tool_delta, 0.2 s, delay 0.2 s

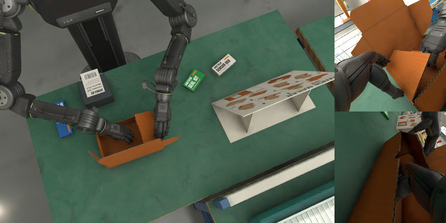R -182 1111 240, 5 96 -27, 100 -3 9, 40, tips 12 13 104, 18 66 105, 3 65 105, -10 66 102, -23 67 92. L -40 1037 270, -16 90 -40, -4 40 91, 81, tips 13 8 102, 18 -87 105, 3 -89 105, -11 -90 102, -24 -88 86. Base. Camera 1927, 0 95 30, 100 0 0

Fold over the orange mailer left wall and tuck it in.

R503496518501501500485t508505500i501498501m500500500r500500500l500500500 L503497504500500511487t502496501i500502501m500503500r500504500l500502501 B500500500
